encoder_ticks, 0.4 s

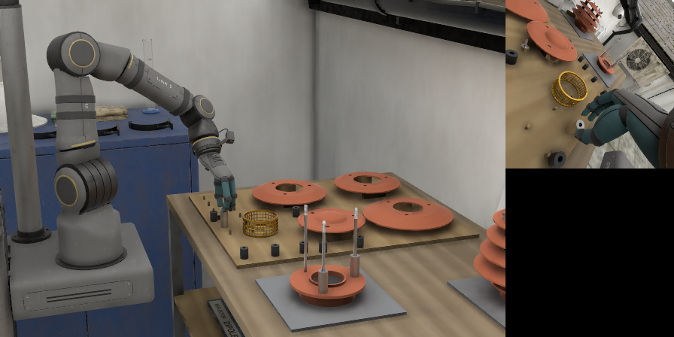R joints 51 -12 73 130 -28 64 115, 353 20 63, 0 0 -100, 18 -98 0, 24, tips 13 21 105, 20 57 105, 5 58 105. Torso joints 473. Base. Camera -35 -1578 628, 26 92 -28, 96 -28 -1
2633,1912,2873,3523,1727,2776,3351,24,13,21,105,20,57,105,5,58,105,473,0,0,2048

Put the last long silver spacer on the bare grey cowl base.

2687,1972,2945,3538,1669,2766,3420,20,13,23,105,19,56,105,5,57,105,473,0,0,2048
